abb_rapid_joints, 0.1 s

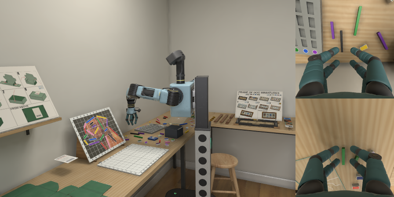R joints 70 113 -119 49 -49 63 -57, 31 -774 36, 0 1 -100, -94 35 0, 25, tips 19 -20 131, 19 20 131, -19 20 131, -19 -20 131. L joints 101 -2 -113 70 -71 73 143, 480 -60 104, -1 1 -100, 24 97 0, 26, tips 19 21 131, 19 -21 131, -19 -21 131, -19 21 131. Torso joints 657. Base. Camera -201 1645 585, 29 -94 -15, -96 -29 -4
T_ROB_R: MoveAbsJ [69.8,113.2,-118.8,49.0,-48.7,62.6,-56.6], vmax, fine, tool0;
T_ROB_R: g_MoveTo 24.7;
T_ROB_R: Set_thumb [18.6,-20.4,131.3];
T_ROB_R: Set_index [18.6,20.5,131.1];
T_ROB_R: Set_middle [-18.6,20.5,131.1];
T_ROB_R: Set_ring [-18.6,-20.5,131.1];
T_ROB_L: MoveAbsJ [100.8,-1.9,-112.5,70.1,-71.1,73.1,143.1], vmax, fine, tool0;
T_ROB_L: g_MoveTo 25.7;
T_ROB_L: Set_thumb [18.6,20.9,130.7];
T_ROB_L: Set_index [18.6,-21.0,131.4];
T_ROB_L: Set_middle [-18.6,-21.0,131.4];
T_ROB_L: Set_ring [-18.6,21.0,131.4];
Set_torso [657.4];
Set_base [0.0,0.0,0.0];

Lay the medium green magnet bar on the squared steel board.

T_ROB_R: MoveAbsJ [69.8,112.9,-118.9,49.0,-48.7,62.3,-56.4], vmax, fine, tool0;
T_ROB_R: g_MoveTo 24.8;
T_ROB_R: Set_thumb [18.6,-20.2,131.6];
T_ROB_R: Set_index [18.6,20.3,131.2];
T_ROB_R: Set_middle [-18.6,20.3,131.2];
T_ROB_R: Set_ring [-18.6,-20.3,131.2];
T_ROB_L: MoveAbsJ [97.9,-4.9,-113.7,66.6,-72.2,71.3,143.4], vmax, fine, tool0;
T_ROB_L: g_MoveTo 25.5;
T_ROB_L: Set_thumb [18.6,21.3,130.6];
T_ROB_L: Set_index [18.6,-21.2,131.2];
T_ROB_L: Set_middle [-18.6,-21.2,131.2];
T_ROB_L: Set_ring [-18.6,21.3,131.2];
Set_base [0.1,0.0,0.0];
